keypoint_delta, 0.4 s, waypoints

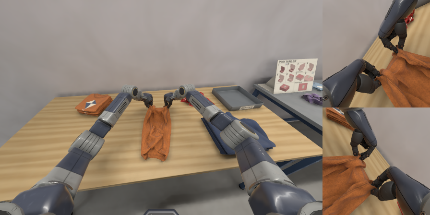R 46 495 601, -7 99 10, -58 -12 81, 0, tips 16 36 126, 24 50 126, 7 51 125, -10 43 56, -22 42 51. L -88 496 600, 5 99 10, -47 11 -88, 0, tips 17 -39 124, 25 -55 125, 6 -47 124, -10 -43 56, -22 -42 51. Base. Head 0 40. Camera 1386, 0 65 76, 100 0 0

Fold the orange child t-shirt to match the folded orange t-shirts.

R507464464484497520485493519t505546474i493479489m497480487r500500500l500500500 L494464465511498523511493522t503462478i494520490m498515489r500500500l500500500 B500500500
